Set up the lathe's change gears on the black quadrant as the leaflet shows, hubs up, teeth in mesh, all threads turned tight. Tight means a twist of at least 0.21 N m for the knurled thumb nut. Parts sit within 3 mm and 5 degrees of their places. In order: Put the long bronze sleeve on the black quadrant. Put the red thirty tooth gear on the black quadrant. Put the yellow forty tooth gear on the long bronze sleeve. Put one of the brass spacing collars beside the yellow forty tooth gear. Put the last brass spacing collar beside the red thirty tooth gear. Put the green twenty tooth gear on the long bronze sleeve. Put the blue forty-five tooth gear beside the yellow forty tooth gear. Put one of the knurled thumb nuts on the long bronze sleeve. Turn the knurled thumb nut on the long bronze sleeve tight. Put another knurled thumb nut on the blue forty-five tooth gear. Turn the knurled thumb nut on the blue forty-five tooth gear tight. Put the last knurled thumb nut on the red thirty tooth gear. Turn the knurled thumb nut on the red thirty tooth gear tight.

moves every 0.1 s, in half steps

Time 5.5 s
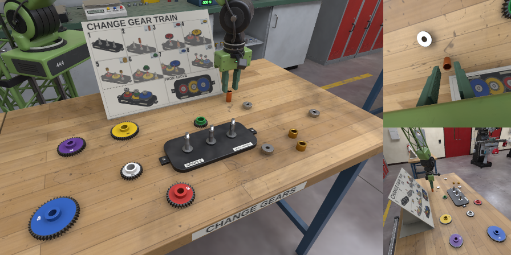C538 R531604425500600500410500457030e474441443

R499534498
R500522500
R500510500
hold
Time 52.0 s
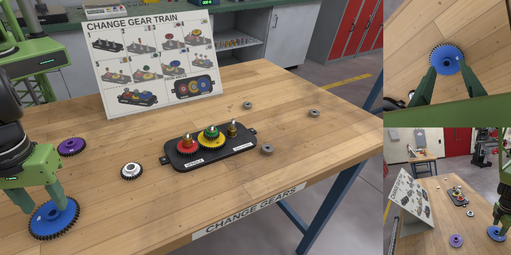C538 R429604311500600500401500488051e392441358

hold
R500520500500500500488
R501538502
R500540500
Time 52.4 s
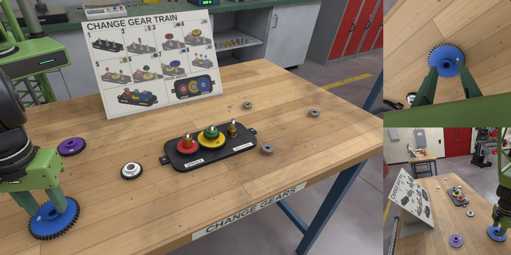C538 R429607312500600500401500488039e394444356

R500526500
R500514500
R500506500
hold
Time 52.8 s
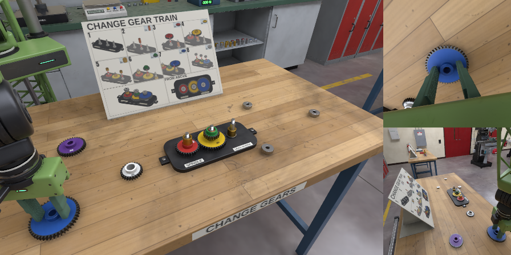C538 R429611312500600500401500488039e395446355

R500500500500500500461
hold
hold
hold
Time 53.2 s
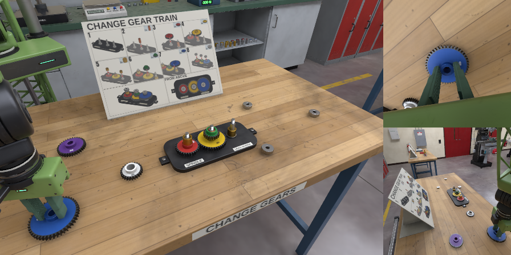C538 R429611312500600500401500488027e395446355

hold
hold
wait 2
R500486500
R500470500
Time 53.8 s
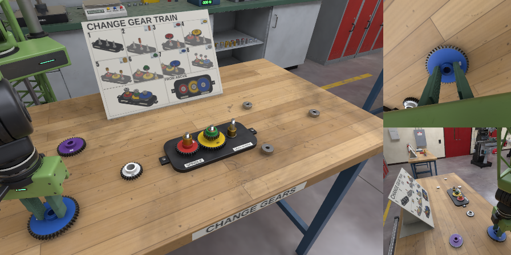C538 R429610312500600500401500488027e395446355

R500446500
R500428500
R500418500
R500420500
